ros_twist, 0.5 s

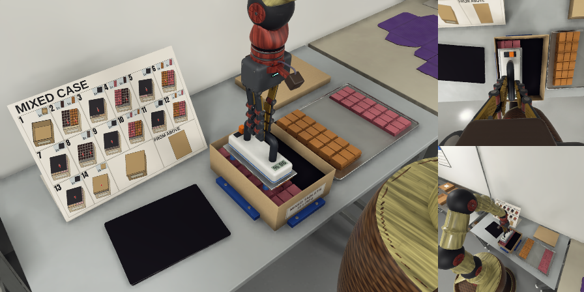R 464 77 211, -1 0 -100, 0 -100 0, 17. Base. Camera -6 545 778, 58 -43 -69, -60 -80 -1

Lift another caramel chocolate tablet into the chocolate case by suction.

twist: {linear: {x: 0.024, y: -0.206, z: 0.056}, angular: {x: 0.00, y: 0.00, z: 0.00}}
gripper: {position: 0.009}
cmd_vel: {linear: {x: 0.000, y: 0.000}, angular: {z: 0.000}}
